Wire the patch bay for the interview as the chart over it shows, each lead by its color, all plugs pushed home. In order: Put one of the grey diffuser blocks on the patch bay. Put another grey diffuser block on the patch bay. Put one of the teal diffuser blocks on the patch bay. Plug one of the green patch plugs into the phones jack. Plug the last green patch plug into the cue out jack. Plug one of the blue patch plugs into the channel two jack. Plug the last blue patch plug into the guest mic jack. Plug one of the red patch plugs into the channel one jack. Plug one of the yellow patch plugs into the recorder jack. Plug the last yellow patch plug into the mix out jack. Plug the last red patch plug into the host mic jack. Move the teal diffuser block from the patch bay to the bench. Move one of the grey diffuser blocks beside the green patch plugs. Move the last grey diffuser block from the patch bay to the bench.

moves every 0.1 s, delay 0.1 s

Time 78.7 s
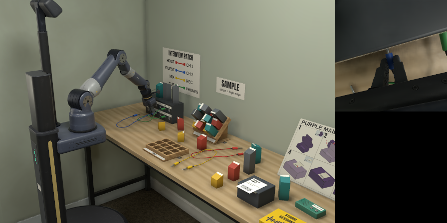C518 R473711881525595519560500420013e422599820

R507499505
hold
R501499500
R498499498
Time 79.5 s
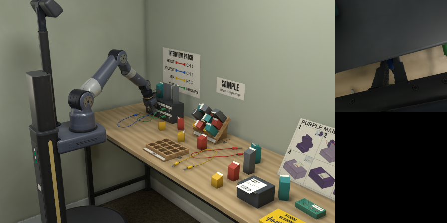C518 R475711883526594520560500420013e422599820

hold
R500498498
hold
hold
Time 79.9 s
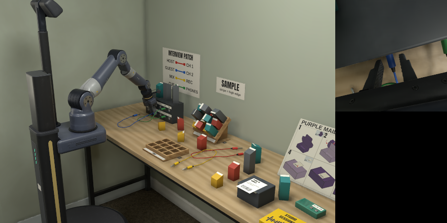C518 R474711882526594520560500420034e422599820

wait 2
R496486497500500500506
R491474496
R477472499500499500500
R464478505500498500500
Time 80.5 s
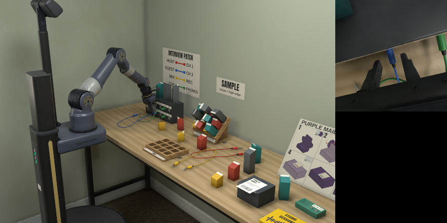C518 R473706882526594520560500420040e420595818

R454486511500497499500
R452495514500496500500
R451498515500496500500
R454500513500496500500
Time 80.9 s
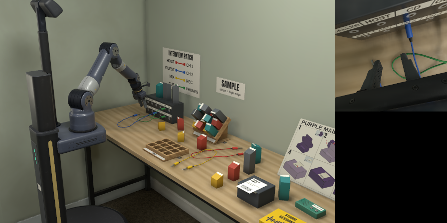C518 R457700885526594521563500422040e409588818

R466506510501497500500
R482511504
R493509501
hold
